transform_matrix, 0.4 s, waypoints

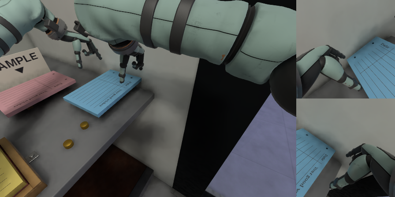R 651 103 123, 10 19 -98, 88 -47 0, 53, tips 13 -5 104, 13 84 105, 5 36 62. L 741 277 122, -10 -18 -98, -89 45 1, 54, tips 12 6 105, 13 -84 105, 6 -37 62. Base. Head 6 16. Camera 297 12 312, 77 10 -63, 10 -99 -4
right matrix: 0.463 0.881 0.098 0.651 0.861 -0.473 0.185 0.103 0.210 -0.001 -0.978 0.123; gripper: 0.053; thumb: 0.013 -0.005 0.104; index: 0.013 0.084 0.105; middle: 0.005 0.036 0.062
left matrix: -0.440 -0.892 -0.100 0.741 -0.873 0.452 -0.185 0.277 0.210 0.006 -0.978 0.122; gripper: 0.054; thumb: 0.012 0.006 0.105; index: 0.013 -0.084 0.105; middle: 0.006 -0.037 0.062
base: 0.000 0.000 0.000
head: 0.106 0.280

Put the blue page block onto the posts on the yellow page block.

right matrix: 0.436 0.895 0.090 0.642 0.876 -0.445 0.187 0.129 0.208 -0.002 -0.978 0.074; gripper: 0.043; thumb: 0.013 0.003 0.105; index: 0.013 0.077 0.107; middle: 0.005 0.037 0.062
left matrix: -0.412 -0.906 -0.095 0.725 -0.886 0.423 -0.188 0.307 0.211 0.007 -0.978 0.073; gripper: 0.049; thumb: 0.013 0.004 0.105; index: 0.013 -0.080 0.105
head: 0.108 0.283
